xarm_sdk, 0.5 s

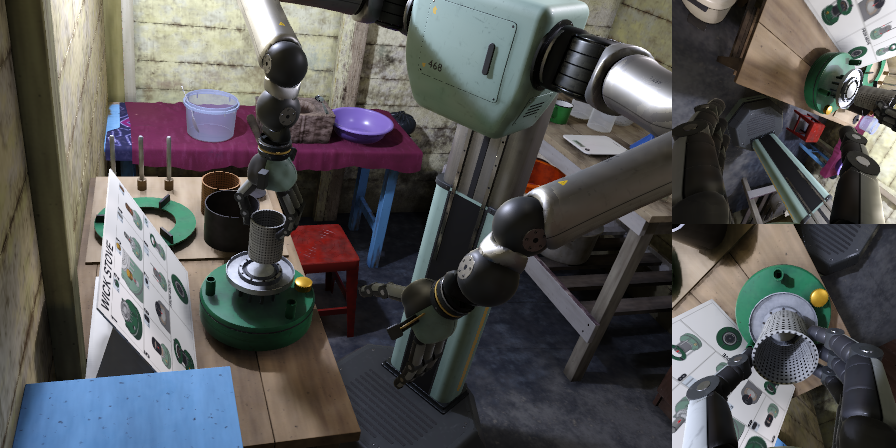R 505 -105 224, 0 1 -100, -50 87 0, 63, tips 0 -40 145, 23 35 146, 0 41 147, -23 34 146. L 543 249 223, -4 -55 -84, -7 -83 55, 126, tips 0 76 145, 23 -74 146, 0 -74 147, -23 -74 146. Base. Camera 1170 642 846, -65 -56 -52, -71 69 14
right.set_servo_cartesian([504.6, -105.1, 224.2, 179.8, 0.4, -150.1])
right.set_gripper_position(424)
right.move_thumb(0.0, -39.6, 144.8)
right.move_index(23.0, 35.0, 146.5)
right.move_middle(0.0, 41.1, 146.7)
right.move_ring(-23.0, 33.6, 145.9)
left.set_servo_cartesian([543.0, 248.6, 223.5, 146.7, -0.4, -4.3])
left.set_gripper_position(850)
left.move_thumb(0.0, 75.6, 144.9)
left.move_index(23.0, -73.7, 146.5)
left.move_middle(0.0, -74.0, 146.5)
left.move_ring(-23.0, -73.9, 146.5)
base.move(0.0, 0.0, 0.0)

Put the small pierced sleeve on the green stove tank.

right.set_servo_cartesian([512.2, -97.0, 216.5, 179.8, 0.6, -150.1])
right.set_gripper_position(325)
right.move_thumb(0.0, -23.2, 142.0)
right.move_index(23.0, 26.3, 145.3)
right.move_middle(0.0, 27.0, 144.8)
right.move_ring(-23.0, 27.7, 145.1)
left.set_servo_cartesian([543.1, 248.6, 223.4, 146.8, -0.3, -4.3])
left.move_thumb(0.0, 75.7, 144.9)
left.move_index(23.0, -73.9, 146.9)
left.move_middle(0.0, -73.4, 146.9)
left.move_ring(-23.0, -74.6, 146.7)
